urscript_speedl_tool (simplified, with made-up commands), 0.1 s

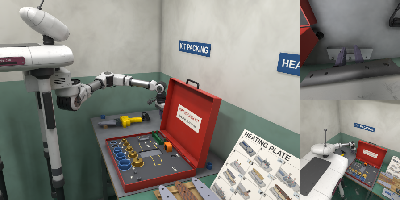R 94 597 1474, 9 99 5, -47 0 88, 24. Base. Camera 676, 0 30 95, 100 -1 0

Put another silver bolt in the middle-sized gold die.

speedl(in_tool([-0.216, -0.039, 0.038, 0.02, 0.06, 0.01]), a=5)
rq_move(200)
set_base([0.000, 0.000, 0.00])
